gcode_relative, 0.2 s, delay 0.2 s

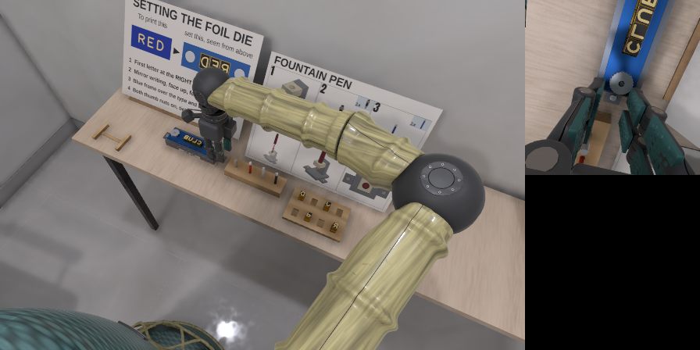R 668 111 52, 0 0 -100, 100 5 0, 29. Base. Camera 244 -206 801, 47 20 -86, 46 -88 5

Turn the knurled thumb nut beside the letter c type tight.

G91 G1 X-1.0 Y27.4 Z0.2 A0.0 B0.0 C0.0 S27.9
